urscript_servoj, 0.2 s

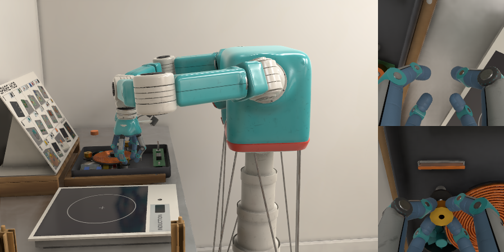R joints 80 34 -76 88 -96 84 -161, 476 -89 875, 1 0 -100, 63 78 1, 20, tips 0 -15 123, 16 0 122, 0 18 122, -17 0 122. L joints 77 53 -74 110 -93 85 -124, 424 180 901, -1 0 -100, -96 28 0, 36, tips 0 25 123, 25 0 123, 0 -25 123, -24 0 123. Torso joints 421. Base. Camera 214 1383 1296, 2 -97 -24, -100 -2 0
servoj([1.4048, 0.5870, -1.3237, 1.5439, -1.6729, 1.4663, -2.8060]) # right
rq_move(215) # right
set_thumb([0.000, -0.015, 0.123]) # right
set_index([0.016, 0.000, 0.122]) # right
set_middle([0.000, 0.018, 0.122]) # right
set_ring([-0.017, 0.000, 0.122]) # right
servoj([1.3505, 0.9241, -1.2886, 1.9207, -1.6228, 1.4766, -2.1620]) # left
rq_move(182) # left
set_thumb([0.000, 0.025, 0.123]) # left
set_index([0.025, 0.000, 0.123]) # left
set_middle([0.000, -0.025, 0.123]) # left
set_ring([-0.024, 0.000, 0.123]) # left
set_torso([0.421])
set_base([0.000, 0.000, 0.0000])

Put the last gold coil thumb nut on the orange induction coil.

servoj([1.4019, 0.5809, -1.3279, 1.5338, -1.6763, 1.4644, -2.8085]) # right
rq_move(245) # right
set_thumb([0.000, 0.002, 0.114]) # right
set_index([-0.007, 0.000, 0.108]) # right
set_middle([-0.002, -0.006, 0.108]) # right
set_ring([0.007, 0.000, 0.107]) # right
servoj([1.3508, 0.9233, -1.2887, 1.9187, -1.6223, 1.4769, -2.1633]) # left
rq_move(181) # left
set_thumb([0.000, 0.024, 0.123]) # left
set_ring([-0.025, 0.000, 0.123]) # left
